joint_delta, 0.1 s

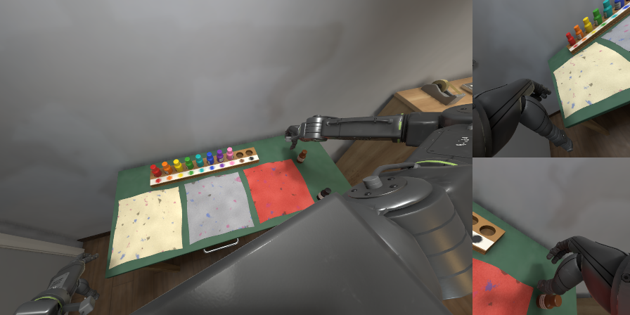R joints 28 88 -63 111 30 -41 79, 423 -459 937, 0 0 -100, 92 -39 0, 40, tips 12 13 104, 20 65 105, 5 65 105, -8 34 56, -18 33 50. L joints -47 44 13 142 21 -58 31, 299 301 938, 0 0 -100, -100 0 0, 81, tips 13 10 103, 18 -89 104, 3 -90 105, -11 -90 102, -24 -88 86. Torso joints 841. Base. Head -28 55. Camera 115 -35 1500, 51 -27 -82, -47 -88 0

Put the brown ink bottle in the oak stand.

R471552476470484577544501t500500500i500500500m500500500r500500499l500500500 B500500500 E500500
